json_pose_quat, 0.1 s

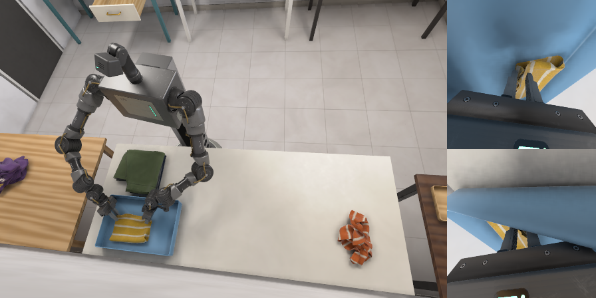R 651 -113 832, 40 45 -80, -85 -14 -50, 18. L 613 77 832, 52 -29 -80, 85 15 50, 18. Base. Camera 662 746 2270, -37 -23 -90, -30 95 -12
{"right": {"position": [0.651, -0.113, 0.832], "rotation": [0.314, -0.756, 0.574, -0.024], "gripper": 0.018}, "left": {"position": [0.613, 0.077, 0.832], "rotation": [0.306, 0.649, 0.692, 0.078], "gripper": 0.018}, "base": [0.000, 0.000, 0.000]}

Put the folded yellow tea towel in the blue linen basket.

{"right": {"position": [0.651, -0.113, 0.833]}, "left": {"position": [0.613, 0.076, 0.832]}, "base": [0.000, 0.000, 0.001]}
